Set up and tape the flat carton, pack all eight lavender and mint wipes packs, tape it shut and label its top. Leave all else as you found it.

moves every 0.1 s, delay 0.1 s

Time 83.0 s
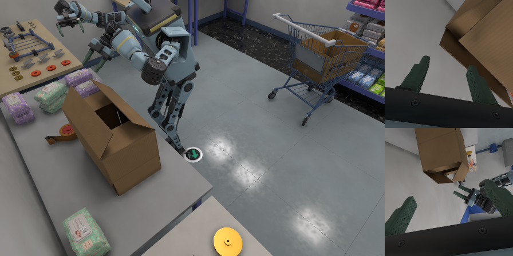C547 R315663603543542420588500548110e330682699 L370659502442558443581539457060e452651479

B496464489
B497465489
B497466490
B497467490
B498468491
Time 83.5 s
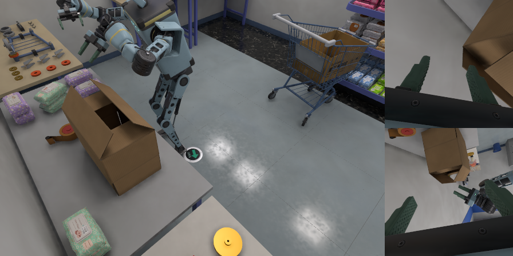C547 R307663626540542418590500544110e326682721 L358659523440558445580539454060e439651497

B498470491
B497471491
B497472492
B498474493
B498476493
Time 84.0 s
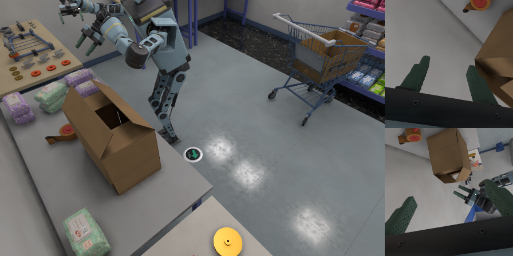C547 R301663645537542417591500541110e323682739 L349659540438558447578539451060e428651512

B498478493
B498479494
B499481494
R500500500 B499483495
B499485496
